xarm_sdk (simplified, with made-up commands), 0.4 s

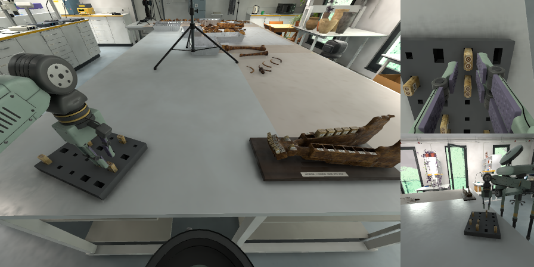R 519 285 97, 0 0 -100, -93 36 0, 26. Base. Head -1 43. Camera 239 0 450, 73 -1 -68, -1 -100 0
arm.set_servo_cartesian([518.6, 284.8, 97.4, -180.0, -0.1, -110.9])
arm.set_gripper_position(186)
base.move(0.0, 0.0, 0.0)
head.move(-0.5, 43.0)

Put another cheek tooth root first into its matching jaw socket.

arm.set_servo_cartesian([518.2, 291.3, 89.8, -180.1, 0.2, -110.8])
